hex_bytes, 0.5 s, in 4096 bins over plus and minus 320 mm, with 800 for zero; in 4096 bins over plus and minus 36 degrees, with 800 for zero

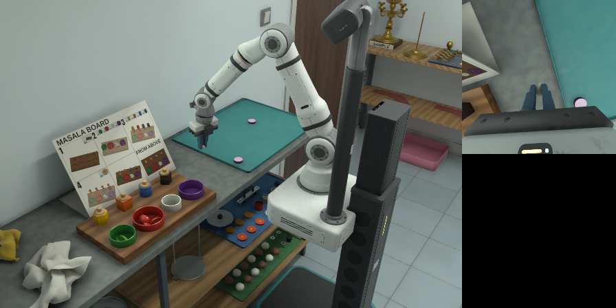R -110 954 1644, -8 99 11, 78 -1 63, 11. Base. Camera 1043, 0 52 86, 100 -1 0

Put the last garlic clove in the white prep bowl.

5ED51678981279A7D2E6A800800800
